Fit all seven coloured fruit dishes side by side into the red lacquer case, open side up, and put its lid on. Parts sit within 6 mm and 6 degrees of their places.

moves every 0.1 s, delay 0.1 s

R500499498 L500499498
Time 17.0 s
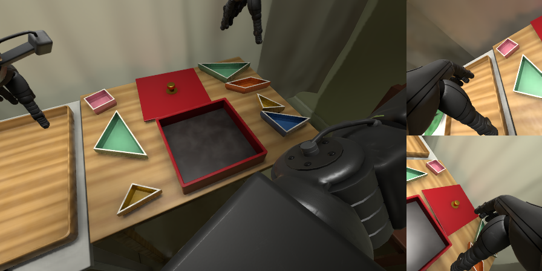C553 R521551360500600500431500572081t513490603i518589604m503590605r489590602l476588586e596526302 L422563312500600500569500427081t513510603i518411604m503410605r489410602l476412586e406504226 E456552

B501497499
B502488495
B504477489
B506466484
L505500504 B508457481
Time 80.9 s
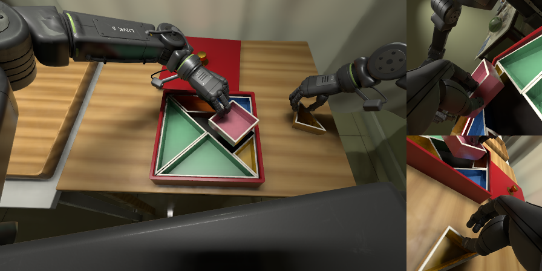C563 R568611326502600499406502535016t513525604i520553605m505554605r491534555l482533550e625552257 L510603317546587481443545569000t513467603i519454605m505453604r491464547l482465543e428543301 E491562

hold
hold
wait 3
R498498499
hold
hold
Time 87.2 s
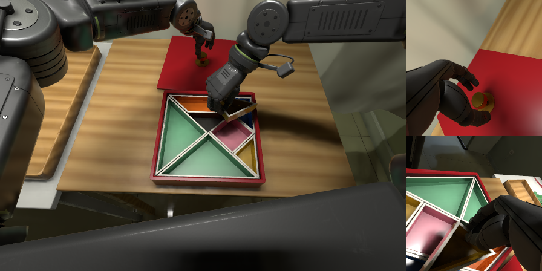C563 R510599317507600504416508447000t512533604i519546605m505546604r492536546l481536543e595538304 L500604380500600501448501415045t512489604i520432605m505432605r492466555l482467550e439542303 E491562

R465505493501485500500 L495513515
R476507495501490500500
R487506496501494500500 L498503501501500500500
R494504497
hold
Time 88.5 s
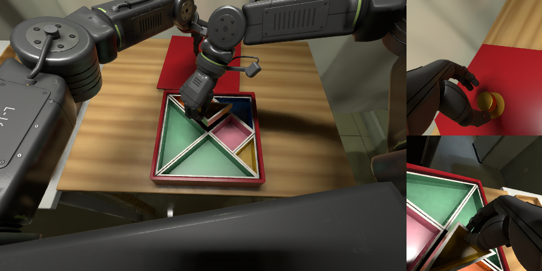C563 R498602315506600506427508432000t512533604i519546605m505546604r492536546l481536543e579539312 L499608385500600500447500415045t512489604i520432605m505432605r492466555l482467550e447552303 E491562

hold
hold
R500502499500499500500
R499506500501497499500
R499510500
R499511499
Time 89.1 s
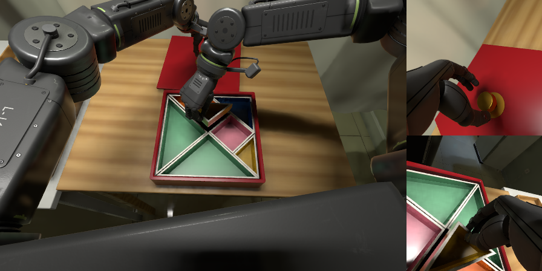C563 R498603315506600506429509431000t512533604i519546605m505546604r492536546l481536543e579540313 L498608385500600500447500415045t512489604i520432605m505432605r492466555l482467550e446551303 E491562

R499512499
R500512498
R500513499e496505502
R500512499
R499511499
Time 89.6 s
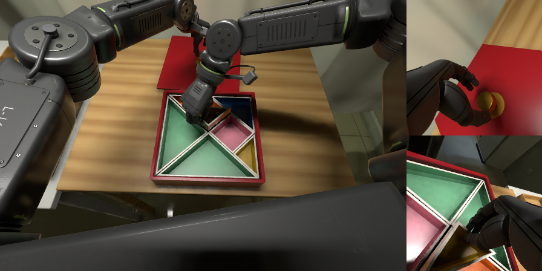C563 R498609315507600506429509430000t512533604i519546605m505546604r492536546l481536543e578542313 L498608385500600500447500415045t512489604i520432605m505432605r492466555l482467550e446551303 E491562

R499510498
R499509498
R500507499
hold
hold
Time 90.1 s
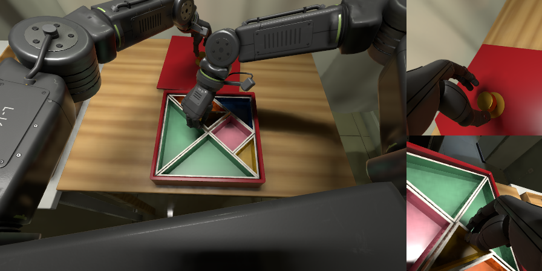C563 R498613315507600506429509430000t512533604i519546604m505546604r492536546l481536543e578544314 L498608385500600500447500415045t512489604i520432605m505432605r492466555l482467550e446551303 E491562

hold
Rt500507498i500497499m500497499 L500506498e502513499
R499499499t500501500i500500501m500499500 L501513498e505517499
Rt500499500i500501500m500501500 L500519498e505522498
Rt500499500i500502500m500502500 L500519498t500497500i500503500m500502500e507521498
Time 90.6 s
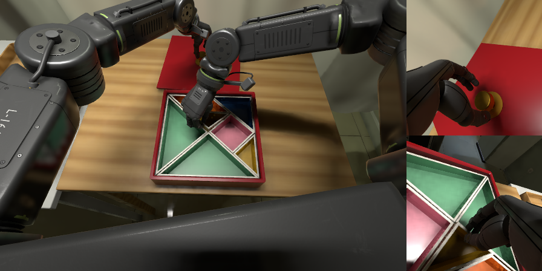C563 R498613316507600506429509430002t512531605i519546605m505546605r492536546l481536543e578545314 L499611385500600500447500415045t512489604i520432605m505432605r492466555l482467550e447554303 E491562

R500497499t500499500i500503500m500503500 L499518498t500494500i500505500m500505500e506519497
R500493499t500498499i500504500m500503500 L499514498e506515497
R502480499500501500500t500495499i500506500m500505500r500499503l501498502 L499511498t500495500i500505500m500505500e506512497
R506467500500503500500t500495500i501504500m500505500l500499502 L499508498t500496500i500505500m500504500e506510498
R519454503500510500500i501503501m500504501r500498506l500499503 Lt500496500i500505500m500504500
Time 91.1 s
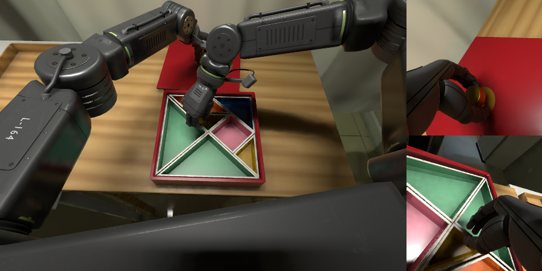C563 R498609316506600507429509430011t512528604i519552605m505551604r492535548l482534544e578543313 L499618385500600500447500415032t513483604i519439605m505438605r492466555l482467550e448561302 E491562

R534447506499518501500r500499503l500499502e541475475 L500502497t500496500i500505500m500504500
R551448509499527501500l501498503 L500499497t500496500i500505500m500504500
R563455512499533501500t500497500i500503500m500503500r500500502l501499503 Lt500496500i500505500m500504500
R569469513499537501500t500492500i500508500m500508500 Lt500496500i500505500m500504500
R572482514499538501500t500489500i500511500m500511500 Lt500501500i501500500m500504500
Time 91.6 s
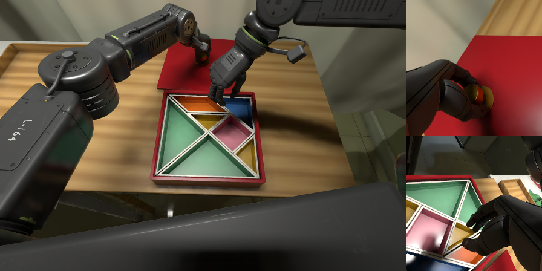C563 R516589319507600504410508457019t512524604i520555606m505555605r492534553l482533548e596535302 L499619385500600500447500415021t512478605i520445606m505445605r492466555l482467550e449562302 E491562

R572492514499538501500r500500502l500500501 Lm500504501
R571497515499538501500l500500501 Lt501495499i500504499m500501500
R566499513500536501500l500500501 Lt501488497i499507498m500503498r500500499l501500499
R559500511500532501500l500500501 Lt501485496i499508498m500505497r500500497l501500498
R543500508500523500500
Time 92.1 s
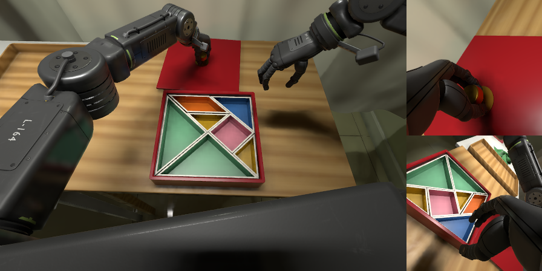C563 R547586326504600500401504513039t512514604i520565606m505565605r492534555l482533550e620544272 L498619385500600500447500415018t512477604i520448605m505447605r492466554l482467549e448562302 E491562

R527500505500514500500 Ll501500498
R513500502500507499500 Lm500506498r500500498l501500498
Lt502487496r500500498
Lr500500498l500500498
Lt501486496i498507498m499506497r500500498l500500498
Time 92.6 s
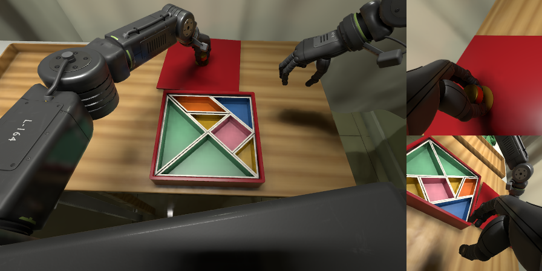C563 R555586327504600499404504526039t512514604i520565606m505565605r492534555l482533550e622546267 L499619386500600500447500415017t513476604i521448605m505447605r492467550l482467545e448562302 E491562

Lr500500498
Lr500499498l500500498
Lt502485496
Lm500507498l500499499
L499497497i499508498m500507497r500499499
hold
Lt502484496l500499499
Lr499499499
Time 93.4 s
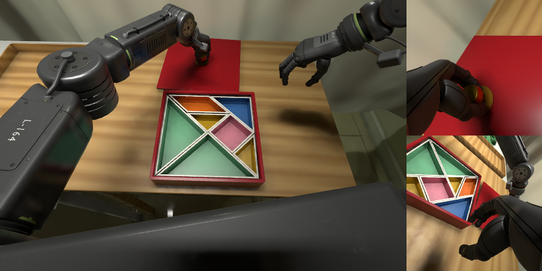C563 R555586327504600499404505526039t512514604i520565606m505565605r492534555l482533550e622546267 L499619385500600500447500415017t512476604i520448605m505447605r492465548l482466543e448562302 E491562

Lt502483495m500508497
Li498509497
hold
L499496498
L499494498
L499487498
L499478497
L499467497
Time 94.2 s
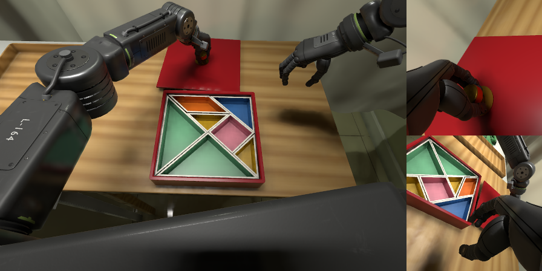C563 R555586327504600499404505526039t512514604i520565606m505565605r492534555l482533550e622546266 L499617385500600500447500415016t512476604i520448605m505447605r491464547l482465543e448562302 E491562

L498457497
L499452494
L499452488
L500459478500499500500
L501469466e467477497
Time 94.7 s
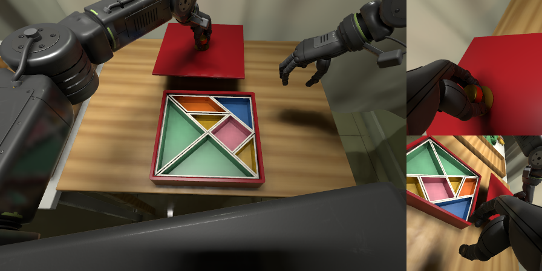C563 R555586327504600499404505526039t512514604i520565606m505565605r492534555l482533550e622546266 L499599383500600500447500415016t513475604i520448605m505447605r491464547l482465543e440551303 E491562

L501480455500499500500t501484495r500499500e463478495
Re498498502 L501489447500498500500
L502495442
L502497441499498500500
L502499441
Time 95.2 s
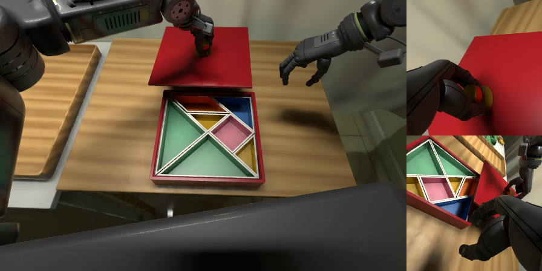C563 R555586327504600499404505526039t512514604i520565606m505565605r492534555l482533550e622546267 L500594365500600501449501414016t512475604i520448605m505447605r491464547l482465543e427544301 E491562

L502498442499498500500
L502499442
L502498441499498500500
L503498441e490493495
L503498441499498500500e492494496
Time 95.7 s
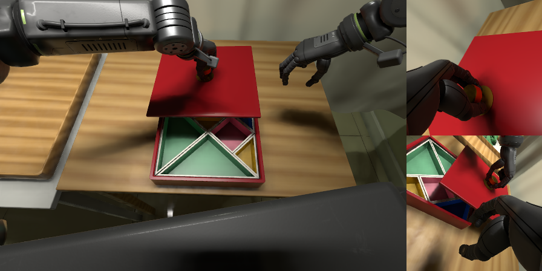C563 R555586327504600499404505526039t512514604i520565606m505565605r492534555l482533550e622546267 L501594341500600501452501413016t512475604i520448605m505447605r491464547l482465543e417541298 E491562

L503498442499498500500e494494497
L502499442499498500500e498495498
L502499445e502490499
L502501451499499500500e507483500
L502504461499499500500e510478500
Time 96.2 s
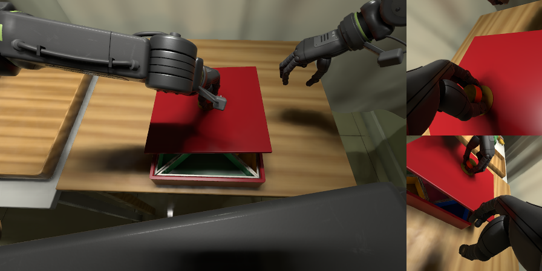C563 R555586328504600499404505526039t512514604i520565606m505565605r492534555l482533550e622546267 L502594318500600500454501411016t512475604i520448605m505447605r491464547l482465543e415538296 E491562

L501507474e511481500
L500507485e508488500
L499504493e504494500
hold
L499499498t501485495m500509495
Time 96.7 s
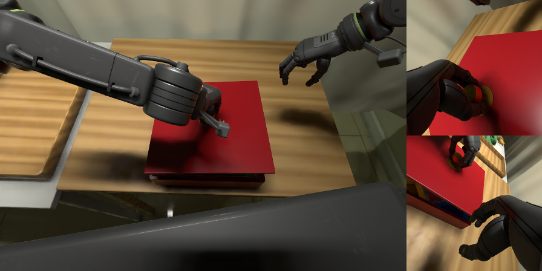C563 R555586328504600499404505526039t512514604i520565606m505565605r492534555l482533550e622546267 L502597310500600500455500411016t512475604i520448605m505447605r491464547l482465543e418532297 E491562

hold
hold
hold
hold
L499499500
hold
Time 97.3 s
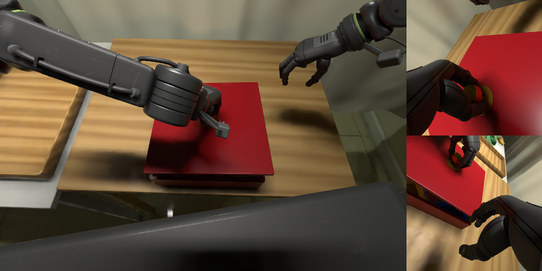C563 R555586328504600499404505526039t512514604i520565606m505565605r492534555l482533550e622546267 L502598309500600499454500411016t512475604i520448605m506447605r491464547l482465543e418532297 E491562

hold
hold
hold
L500499498502500501500
L500500498504500502500
L501501497505500503500
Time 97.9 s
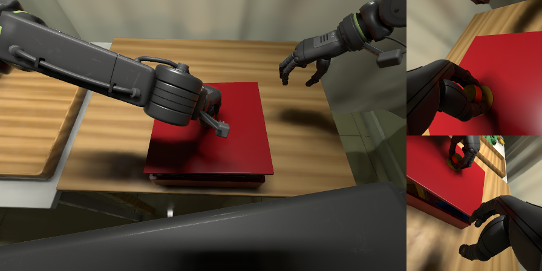C563 R555586328504600499404505526039t512514604i520565606m505565605r492534555l482533550e622546267 L502598310500600500454500411016t512475604i520448605m506447605r491464547l482465543e419532297 E491562

L501503497506500503500e512496503
L500504497506501503500e513493502
L499505497t502486496m499509496e510492501
L499505497e509493500
L499504498e506497500
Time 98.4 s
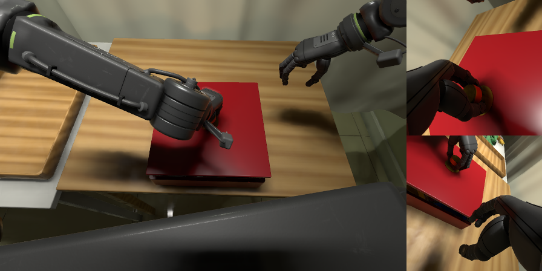C563 R555586328504600499404505526039t512514604i520565606m505565605r492534555l482533550e622546267 L503600310496600507454505411016t512475604i520448605m506447605r491464547l482465543e423531298 E491562

L499504499e502501501
L499504499e502503501
L499505499e503504501
L499505498e502504501
L499504498e501504501
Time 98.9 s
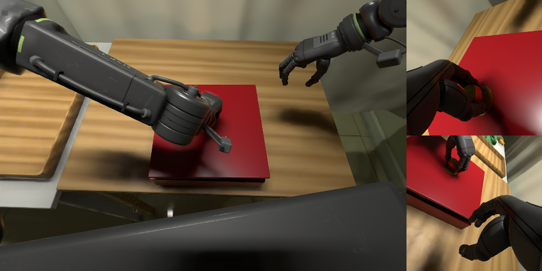C563 R555587328504600499404505526039t512514604i520565606m505565605r492534555l482533550e622546267 L503603309496600508454505411016t513475604i520448605m505447604r491464547l482465543e424531298 E491562

L499504499e501504501
L499504499e502505501
L499504499e501504501
L499504498e501504501
L500504499e503504501
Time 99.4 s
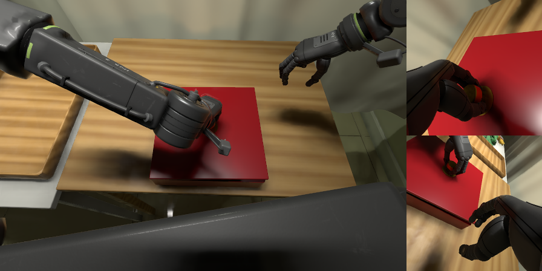C563 R555586328504600499404505526039t512514604i520565606m505565605r492534555l482533550e622546267 L503606309496600508454505412016t513475604i520448605m505447604r491464547l482465543e425533299 E491562

L500504499e503504501
L499504499e502504501
R499499499 L499503498e500503501
Le500503501
hold
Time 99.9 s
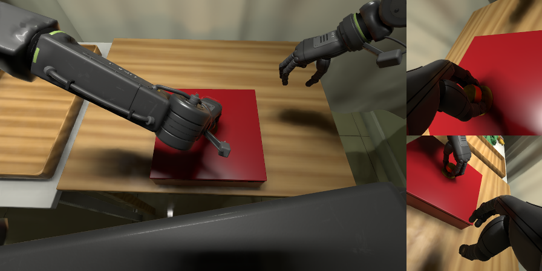C563 R555587328504600499404505526039t512514604i520565606m505565605r492534555l482533550e622546267 L503608310496600508454505412015t512475604i520448605m505447604r491464547l482465543e425534300 E491562

L499501499
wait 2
L499502499t501492498i500505499m500506498
Lt500499500i500501500m500501500
L499501499t500501500i500499500m500499500
Lt500502500i499498500m500498500
Lt500502500
Lt500500501i500501500m500500499
L499501499t500505501i500495500m500495500
Lt501514501i500486500m500489501r500500503l500501501
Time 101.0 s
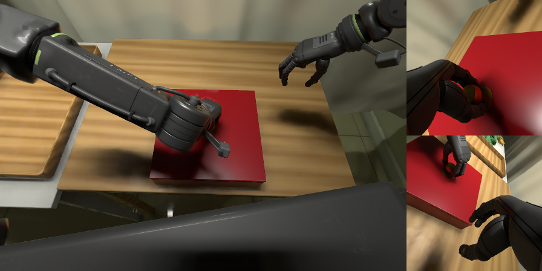C563 R555587328504600499404505526039t512514604i520565606m505565605r492534555l482533550e622546267 L503608310496600508454505412019t512477603i520446605m505445605r491464547l482465543e425535300 E491562

Lt501523500i500480499m500484501r500501504l500502504
Lt502531499i500481500m500482500r500502506l500501503
Lt501525498i500486500m500485500r500501503l501501505
Lt501515498r500500502
Lt500500501r500500502l501500503
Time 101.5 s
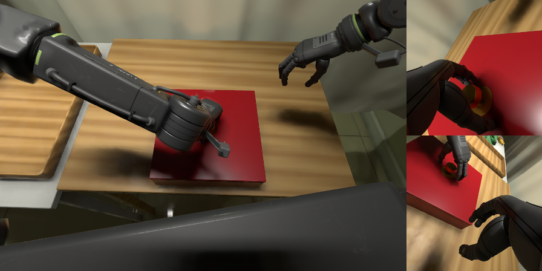C563 R555587328504600499404505526039t512514604i520565606m505565605r492534555l482533550e622546267 L503609310496600508454505412070t513505604i520422605m505423605r491465552l482467547e425535300 E491562

Lt500494502
L499498499l500500501
L499495499t500495501r500501501
L498485500t500496500
L495475501e493479492
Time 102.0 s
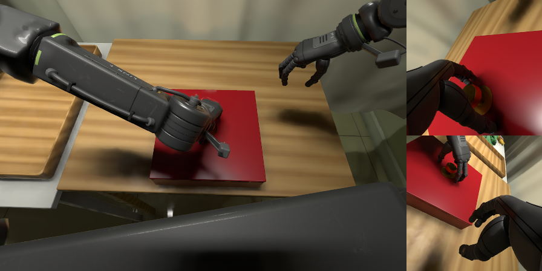C563 R555587328504600499404505526039t512514604i520565606m505565605r492534555l482533550e622546267 L503608310496600508454505412072t513504605i520419605m505420605r491466555l482467550e425535300 E491562

L485466505t499500500
L475461510
L464465514
L459473517
L465484514
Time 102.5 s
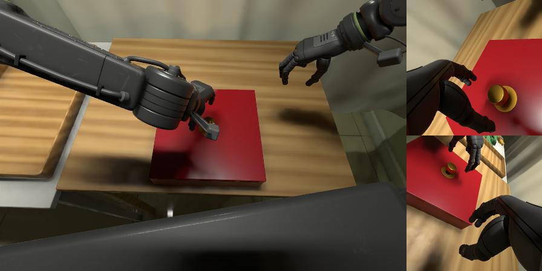C563 R555586328504600499404504526039t512514604i520565606m505565605r492534555l482533550e622546267 L496595313496600508454505412071t512502605i520419605m505420605r491466555l482467550e415525293 E491562

L476492509
L488497504
hold
hold
hold
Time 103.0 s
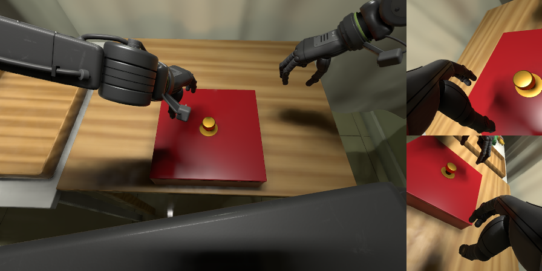C563 R555586328504600499404505526039t512514604i520565606m505565605r492534555l482533550e622546267 L486591317496600508454505412071t512502605i520419605m505420605r491466555l482467550e405524287 E491562

hold
hold
hold
hold
hold
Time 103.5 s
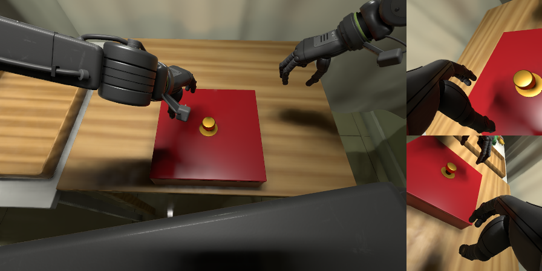C563 R555586328504600499404505526039t512514604i520565606m505565605r492534555l482533550e622546267 L486591317496600508454505412071t512502605i520419605m505420605r491466555l482467550e405524287 E491562

L499499499
hold
hold
hold
hold
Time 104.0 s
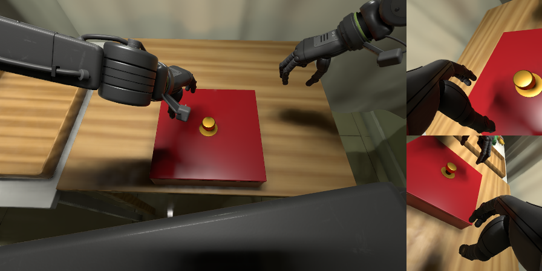C563 R555586328504600499404505526039t512514604i520565606m505565605r492534555l482533550e622546267 L486591317496600508454505412071t512502605i520419605m505420605r491466555l482467550e405524287 E491562

done
